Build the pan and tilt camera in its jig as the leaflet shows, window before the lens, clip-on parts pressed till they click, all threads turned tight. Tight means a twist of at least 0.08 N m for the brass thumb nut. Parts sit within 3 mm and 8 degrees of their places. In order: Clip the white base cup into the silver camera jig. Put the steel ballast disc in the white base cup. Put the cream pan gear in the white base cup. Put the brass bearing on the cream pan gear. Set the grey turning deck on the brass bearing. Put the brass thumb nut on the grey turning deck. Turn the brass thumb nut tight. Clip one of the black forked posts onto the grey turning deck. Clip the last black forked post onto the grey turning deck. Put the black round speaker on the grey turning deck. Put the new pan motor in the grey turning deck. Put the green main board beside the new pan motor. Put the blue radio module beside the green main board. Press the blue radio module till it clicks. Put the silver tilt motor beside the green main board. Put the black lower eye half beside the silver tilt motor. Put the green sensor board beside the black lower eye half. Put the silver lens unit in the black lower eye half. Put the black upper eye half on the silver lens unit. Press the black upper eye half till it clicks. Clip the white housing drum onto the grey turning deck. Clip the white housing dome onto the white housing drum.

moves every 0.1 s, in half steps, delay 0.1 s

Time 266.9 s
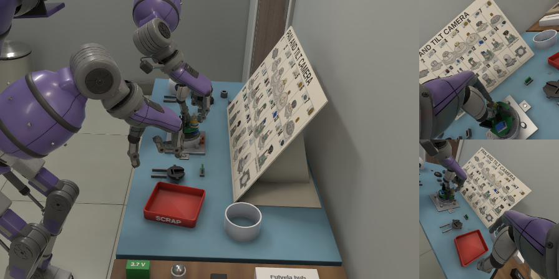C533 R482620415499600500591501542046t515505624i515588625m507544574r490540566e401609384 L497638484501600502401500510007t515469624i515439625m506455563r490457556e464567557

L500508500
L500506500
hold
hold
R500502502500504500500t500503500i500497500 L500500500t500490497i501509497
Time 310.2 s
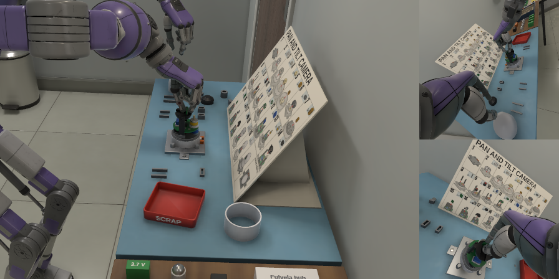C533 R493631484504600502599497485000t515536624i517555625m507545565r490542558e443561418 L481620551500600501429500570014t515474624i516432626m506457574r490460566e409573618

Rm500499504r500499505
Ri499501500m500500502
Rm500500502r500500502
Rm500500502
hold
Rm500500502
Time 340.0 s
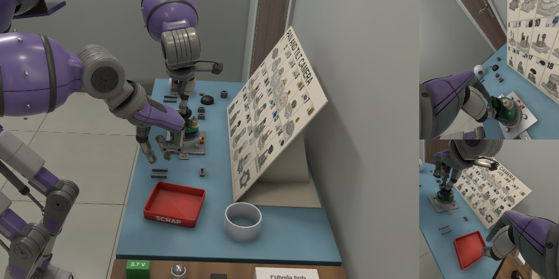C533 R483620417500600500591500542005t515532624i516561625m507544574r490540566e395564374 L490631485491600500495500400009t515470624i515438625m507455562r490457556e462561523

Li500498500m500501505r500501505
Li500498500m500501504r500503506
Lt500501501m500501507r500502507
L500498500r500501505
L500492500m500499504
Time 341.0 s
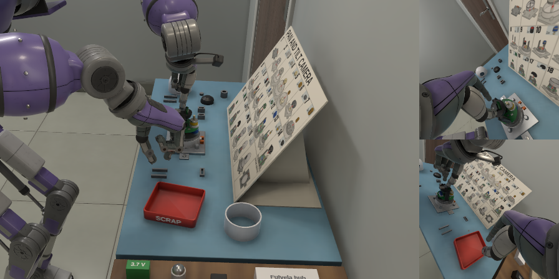C533 R483620417500600500591500542005t515532624i516561625m507544574r490540566e395564374 L490626485491600500495500400011t515471625i516435626m506457573r490460566e462559523

Lm500500501
hold
L502496504500502498500t500505500i499495500
L504492514500504498500t500510500i499490500
L508490532498508498500t500515500i499485500
L514494554498512498500t500512500i500488500
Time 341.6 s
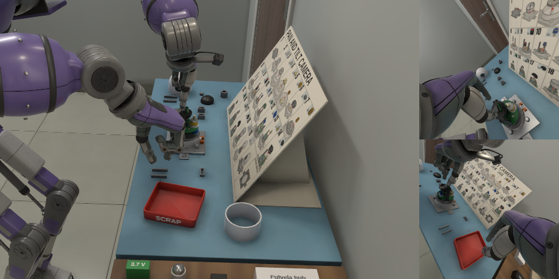C533 R483620416500600500591500542005t515532624i516561625m507544574r490540566e395564374 L491625486491600501493500400021t515478625i515428626m506456574r490460566e462558526

L522502578500518498500e506476576
L526512592500522496500e504478584
L526522598500522496500
L526534596498522496500
L526542594498522496500
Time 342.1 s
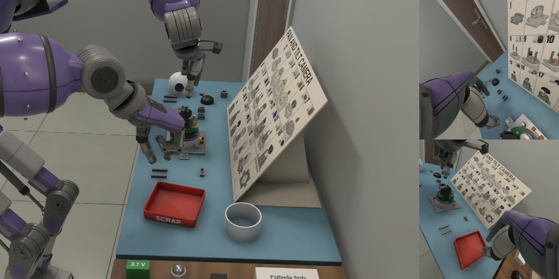C533 R483620417500600500591500542005t515532624i516561625m507544574r490540566e395564374 L496627505494600501478500402035t515488625i515419626m506457574r490460566e463554543

L524544594498522496500
L526544594500522496500e486508582
L524544592498522496500e484522582
L524542586498522496500e480530584
L518536572498518496500e480534572
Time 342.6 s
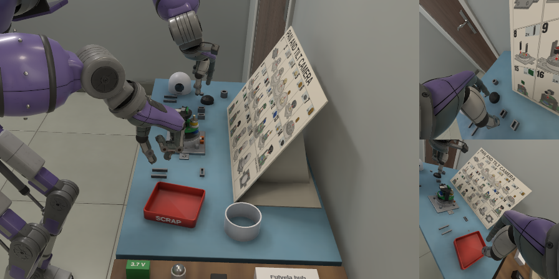C533 R483620416500600500591500542005t515532624i516561625m507544574r490540566e395564374 L502638529498600500459499409035t515488625i515419626m506456574r490460566e461558565

L514530554500512496500e484530552
L510524534500508496500e492524532
L506520518e494518516
L502518508e500514504
L500512502e502508498
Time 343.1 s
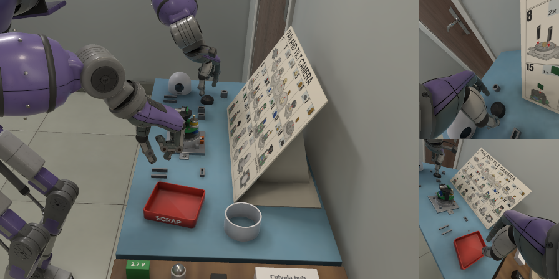C533 R483620417500600500591500542005t515532624i516561625m507544574r490540566e395563374 L506646542500600500449500414035t515488625i515419626m506456574r490460566e457565578

Le502508498
L500500498
hold
hold
hold
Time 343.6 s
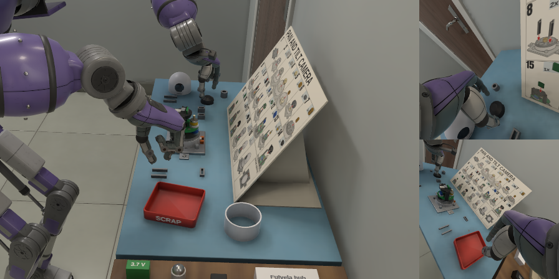C533 R483620417500600500591500542005t515532624i516561625m507544574r490540566e395564374 L506647542500600500449500414035t515488625i515419626m506456574r490460566e457566578

L500508500500506500500
L500518500500510500500
L500526502500514502500
L500528500500516502500
L500524500500514500500
L498516500500510500500
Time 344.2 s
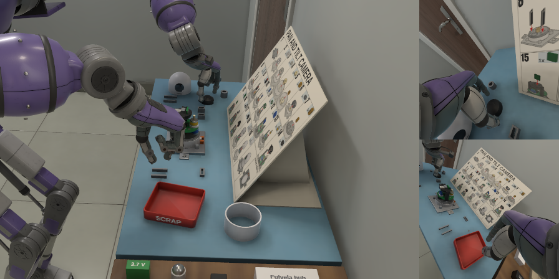C533 R483620417500600500591500542005t515532624i516561625m507544574r490540566e395564374 L506652542499600500441499420035t515488625i515419626m506456574r490460566e457569579

L500510500e496518510
L500508500500504500500
hold
hold
hold
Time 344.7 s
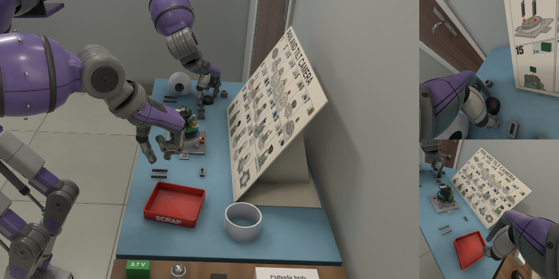C533 R483620417500600500591500542005t515532624i516561625m507544574r490540566e395564374 L506654542500600500437500422035t515488625i515418626m506457574r490460566e456571580

Lt500493500i500505500
hold
hold
Lt500495500i500505500
Lt500495500i500506500
hold
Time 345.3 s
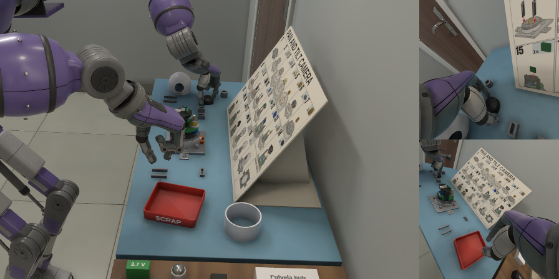C533 R483620417500600500591500542005t515532624i516561625m507544574r490540566e395564374 L506654542500600500437500422026t515481625i515424626m506457574r490460566e456571580

Lt500494500i500506500
Lt500498499i500502499
Lt501494499i501506499m500500499r500500499
Lt501492498i501509498m500500497r500500497
Li501508499
Lm500500497r500500497
Lm500500497r500500497
Lm500500497
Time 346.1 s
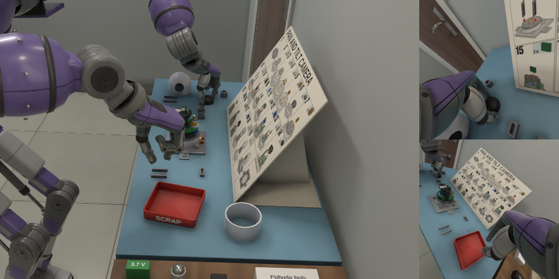C533 R483620417500600500591500542005t515532624i516561625m507544574r490540566e395564374 L506654542500600500437500422021t515478624i515427625m506457570r490460562e456571580

Lm500500497r500499498
L500494500
L500482500m500499498r500499498
L500468498500504500500
L498460490500514500500
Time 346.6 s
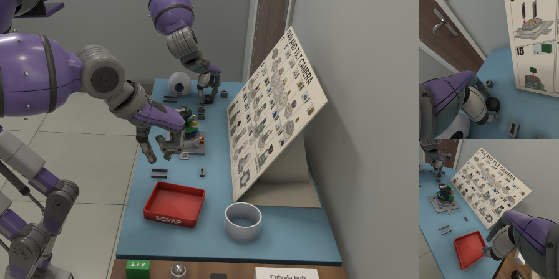C533 R483620417500600500591500542005t515532624i516561625m507544574r490540566e395564374 L506653542500600500437499422022t515478624i515427625m506456567r490459559e456570581

L496462484500526500500
L494470478500534500500
L494480476500538500500
L494486474500538500500e492484512
L494488476500538500500
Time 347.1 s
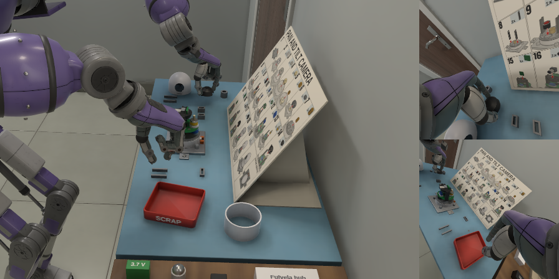C533 R483620417500600500591500542005t515532624i516561625m507544574r490540566e395564374 L505645538500600500421500438022t515478624i515427625m506456566r490459558e453566584

L492488476500538500500
L494488476500538500500
L494486476500538500500
L494488476498540500500
L494488476498540500500e488492514
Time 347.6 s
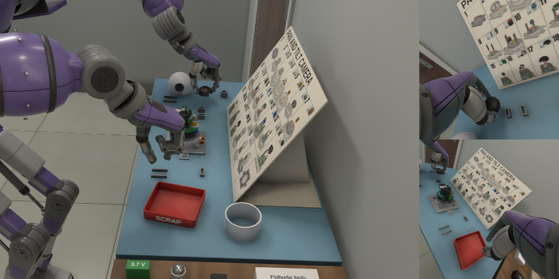C533 R483620417500600500591500542005t515532624i516561625m507544574r490540566e395564374 L503641531500600501404500472022t515478624i515427625m506456566r490459558e450564589

L494486476500538500500e490486510
L492486476500538500500
L492488476500538500500
L494486476498540500500
L494488476498538500500
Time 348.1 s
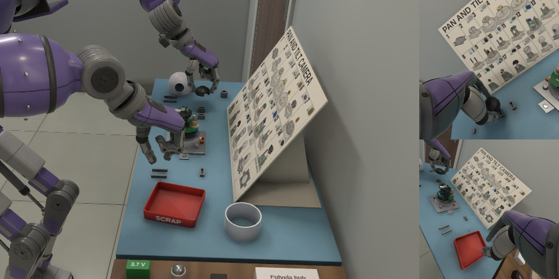C533 R483620417500600500591500542005t515532624i516561625m507544574r490540566e395564374 L501638525500600500400500507022t515478624i515427625m506456566r490459558e448562591

L494488476500538500500
L494488476500538500500
L494486476500540500500
L494486476498538500500e496504506
L494486476498538500500e498500502
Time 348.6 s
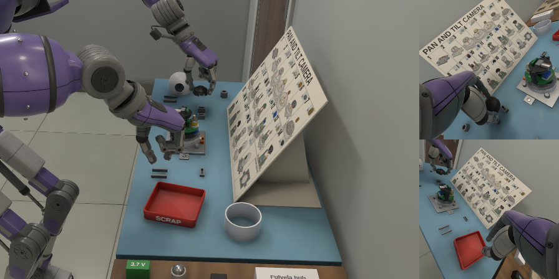C533 R483620417500600500591500542005t515532624i516561625m507544574r490540566e395564374 L500635519500600500407500538022t515478624i515427625m506456566r490459558e446561592

L494488476500538500500
L492488474500540500500
L492488476500538502500
L494488478500538502500
L494488476500540500500
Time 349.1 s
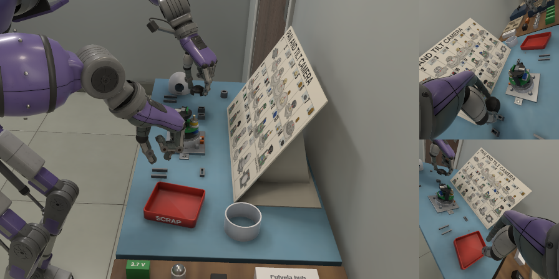C533 R483620417500600500591500542005t515532624i516561625m507544574r490540566e395564374 L498631512500600500428500569022t515478624i515427625m506456566r490459558e447559591

L494488474500540500500
L494488476500538500500
L494486476500538500500e512500484
L492488476500540500500
L494488474500540500500
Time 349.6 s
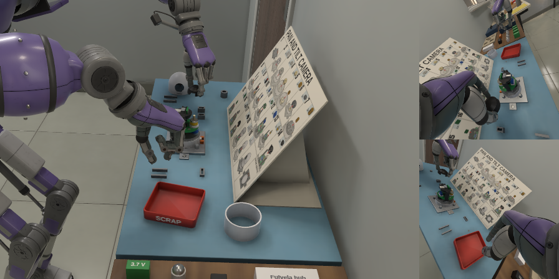C533 R483620417500600500591500542005t515532624i516561625m507544574r490540566e395563374 L496628506500600500456500590022t515478624i515427625m506456566r490459558e450559588

L494492476500538500500
L494490474500540500500
L492492476498540500500
L492494476498540500500
L494498476500538500500
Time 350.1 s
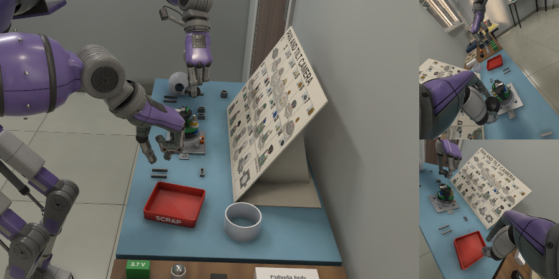C533 R483620417500600500591500542005t515532624i516561625m507544574r490540566e395563374 L495626500500600500486500599022t515478624i515427625m506456566r490459558e453564584

L494498474500538500500e520510466
L492500474500538500500e522508460
L494500476500538500500e520508460
L494500476500540500500
L494500476500538500500
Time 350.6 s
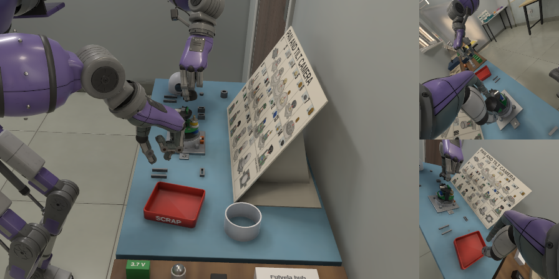C533 R483620417500600500591500542005t515532624i516561625m507544574r490540566e395564374 L493625493500600500521501598022t515478624i515427625m506456566r490459558e458567575

L494500476500538500500
L492500474500538500500
L494502476502536500500
L496504482502530500500
L496502486500522500500
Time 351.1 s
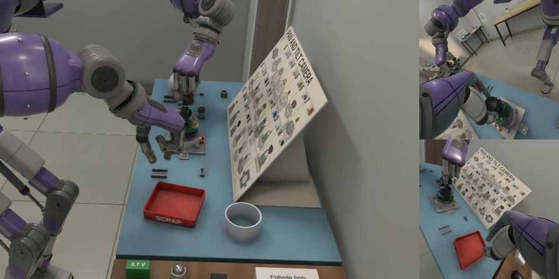C533 R483620417500600500591500542005t515532624i516561625m507544574r490540566e395564374 L491625487500600500552501585022t515478624i515427625m506456566r490459558e463570563

L496504490500516500500
L498506494500510500500
L500510496
L502510500500502498500e500498498
L500506500
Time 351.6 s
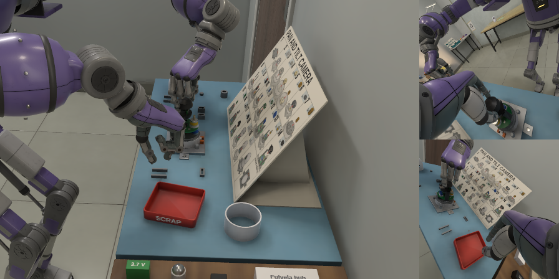C533 R483620417500600500591500542005t515532624i516561625m507544574r490540566e395564374 L491627485499600500563501577022t515478624i515427625m506456566r490459558e464572558

hold
hold
hold
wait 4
L498502500500502502500
L498506500
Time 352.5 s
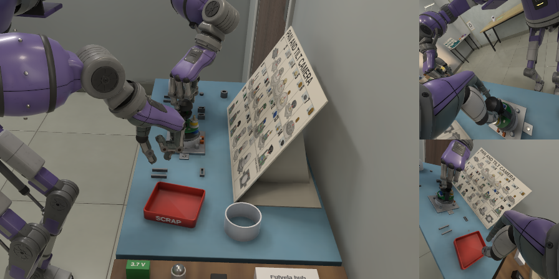C533 R483620417500600500591500542005t515532624i516561625m507544574r490540566e395564374 L491627485500600500564500577022t515478624i515427625m506456566r490459558e464572558

L498508500498502500500
L500510500
L500510500
L500510500
L500510500
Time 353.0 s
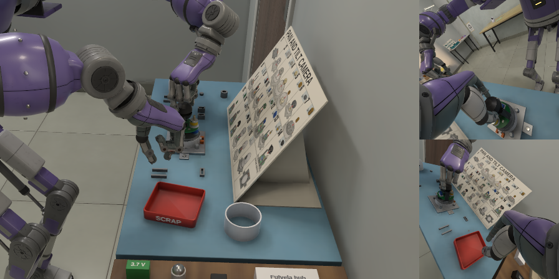C533 R483620417500600500591500542005t515532624i516561625m507544574r490540566e395564374 L490630485500600499565501576022t515478624i515427625m506456566r490459558e464573558

L500508500
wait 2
Lt500496499i500504499
L500500500t499500500i500500501
Lt500501500i500499500
L500498500t500502500i500498500
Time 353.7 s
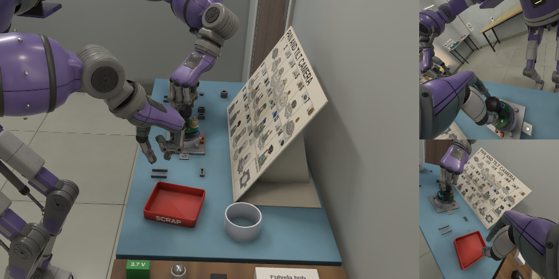C533 R483620417500600500591500542005t515532624i516561625m507544574r490540566e395564374 L490631485500600499565501576023t515479624i515426626m506456566r490459558e464574558

L500494500t500502500
L500486500t500503500i500497500
L500474500t500504500m500501503r500501503
L498466498m500501505r500501505
L490474486502500500500m500500506r500501506
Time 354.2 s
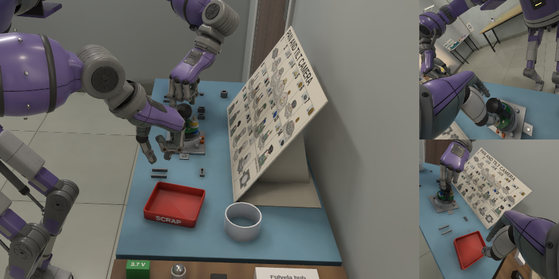C533 R483620417500600500591500542005t515532624i516561625m507544574r490540566e395564374 L490627485500600499565501576029t515483624i515422625m506456568r490459560e464572558

L482486474m500500505e502484486
L478496468e502486484
L478498470r500500501
L484504480m500500501r500500501
L490508488500500500500
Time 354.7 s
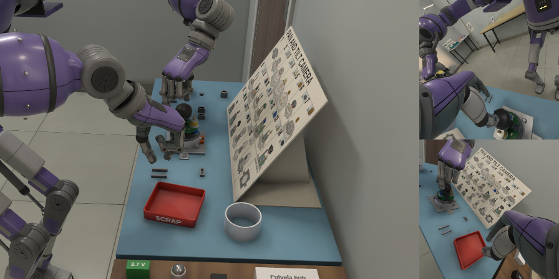C533 R483620416500600500591500542005t515532624i516561625m507544574r490540566e395563374 L486624479500600500565500576030t515484624i515422626m506457574r490460565e465569555

L494508494
L498508498
L500508500
L502510500
L502512500
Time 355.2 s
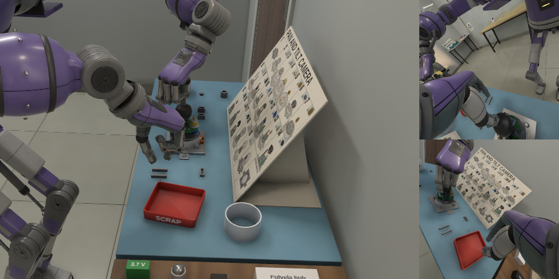C533 R483620417500600500591500542005t515532624i516561625m507544574r490540566e395563374 L485626477500600500565500576030t515484624i515422626m506457574r490460566e465570554

L502514500
L502518500
L502522500
L502522502500500502500
hold
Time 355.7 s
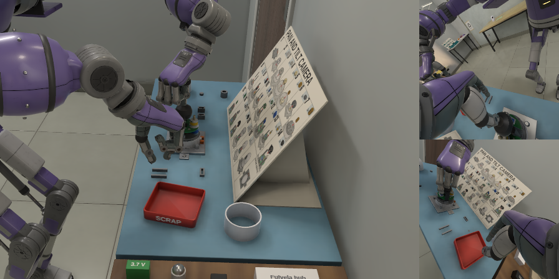C533 R483620417500600500591500542005t515532624i516561625m507544574r490540566e395563374 L485627477501600501565499576030t516484624i515422626m506457574r490460566e465570554

L500512502
L500506502t497501501
L500500502
L500496502
L498496500
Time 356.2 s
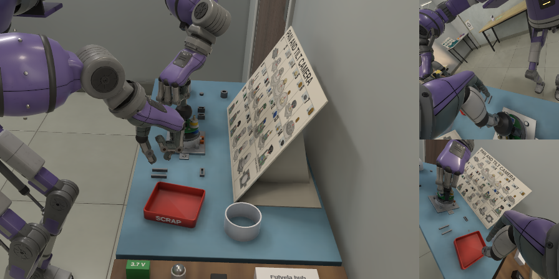C533 R483620417500600500591500542005t515532624i516561625m507544574r490540566e395564374 L485626477501600501565499576029t515484625i515422626m506457574r490460566e465570554

hold
Lt501500500
hold
hold
Rt499495501i499507501m499500504
Rt499482503i501521503m499502521
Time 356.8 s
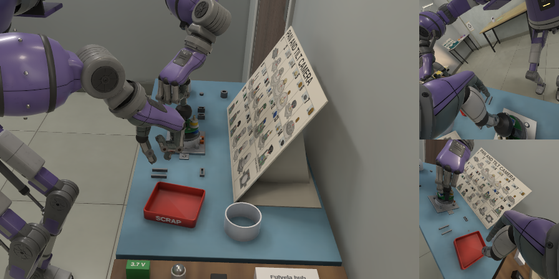C533 R483620417500600500591500542005t515532624i516561625m507544574r490540566e395563374 L485626477500600500565500576030t515485625i515422626m506457574r490460566e465571554

Rt500467501i504533501m498523542
Rt501464498i508535498m499554544
Rt501473496i506523496m501553527
Ri504511497m502539507
hold
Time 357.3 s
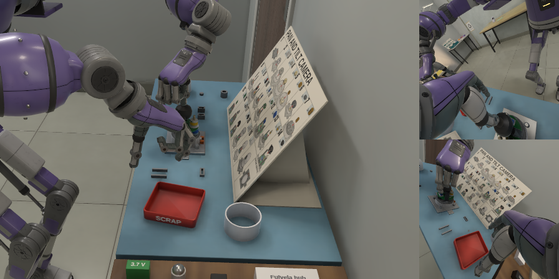C533 R483620417500600500591500542088t515493625i522602625m505590626r490540566e395563374 L485626477500600500565500576030t515485625i515422626m506457574r490460566e465571554

hold
R510504498t500502501i500493501m500497500 L500492500
R522510496500502500500t500505501m500495500 L500484502
R540520494m500495500 L500476512500494500500
R556526490500504500500t500506501m500496500 L500474524500486500500
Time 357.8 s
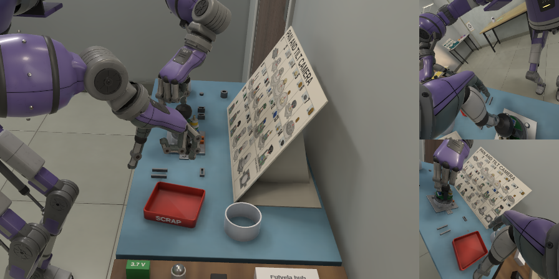C533 R486621416499600500591500541095t515490624i523599625m506601625r490540566e398564375 L485624477500600500565500576030t515485625i515422626m506457574r490460566e464569556

R570532488t500505502i500497501m500499500r500500499 L500482542500476500500e486476558
R580536486500504498500t500501500i500499500m500498500r500499500 L498492554500468500500
R586538484500506498500t500499500i500499500r500500501e570512536 L498498564500464500500
R586538484498506498500t500503501i500498500m500497500r500500499 L498498564500464500500
R586538484498506498500t500499500i500501500m501500500r500501500 L496500564500464502500
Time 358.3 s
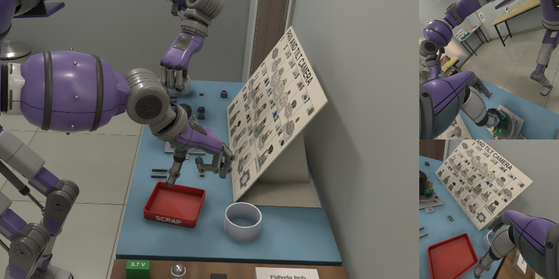C533 R503629413499600501592501539088t515494625i523597625m506598625r490540566e412566381 L484621488500600501547499588030t515485625i515422626m506457574r490460566e461565569

R582540486t500499500i500501500m500499500 L496500564500464502500
R572536486500504498500t500502500i500498500m500498500r500500499 L498500564498464500500
R556528488t500505501i500497501m500497500r500500497 L498500562500464500500e456492566
R538522492498504498500t499499499i500501500m500501500r500499501 L496498562500464500500e454490560
R522522496t499498499 L496498564500462500500e450494560
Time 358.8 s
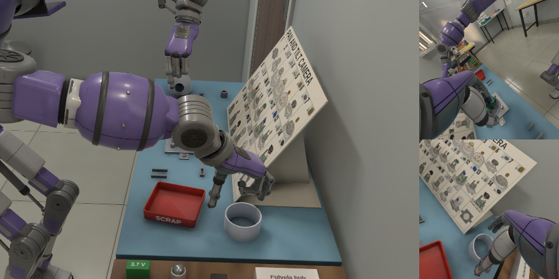C533 R523639410499600501594500535082t515498626i523595626m506595625r490541564e430576396 L483620506500600500512500599030t515485625i515422626m506457574r490460566e448564592

R508518498t500498499r500500502 L496500562500464500500e450498554
R504512498m500501500 L498498564500464500500
R502508500 L498500562500466500500
L498498564500464500500
L498500562500464500500
